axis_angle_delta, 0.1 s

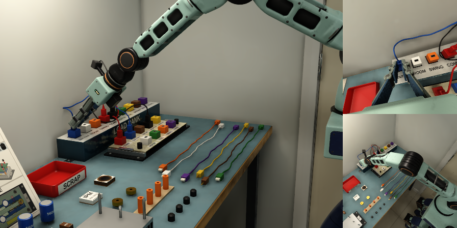R 810 148 115, 71 2 -70, 0 -100 -3, 13. Base. Camera 19 1166 479, 41 -87 -27, -91 -42 -1

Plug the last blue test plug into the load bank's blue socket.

position: 0.0 0.0 0.0; gripper: 2.6
base: 0.0 0.0 0.0
